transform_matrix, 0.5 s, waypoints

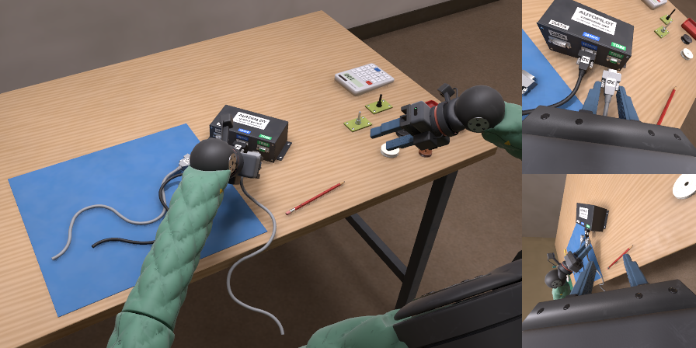R 693 -65 159, 55 55 -63, -8 -71 -70, 50. L 826 187 51, 52 -55 -65, -67 -74 9, 29. Camera -109 539 948, 68 -28 -68, -36 -93 2
right matrix: 0.830 -0.077 0.553 0.693 -0.434 -0.713 0.551 -0.065 0.352 -0.697 -0.625 0.159; gripper: 0.050
left matrix: 0.526 -0.671 0.523 0.826 -0.387 -0.736 -0.555 0.187 0.757 0.089 -0.647 0.051; gripper: 0.029

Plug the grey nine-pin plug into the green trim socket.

right matrix: 0.830 -0.077 0.553 0.694 -0.434 -0.713 0.551 -0.065 0.352 -0.697 -0.625 0.159
left matrix: 0.469 -0.691 0.550 0.844 -0.449 -0.722 -0.526 0.167 0.761 0.000 -0.649 0.033; gripper: 0.000
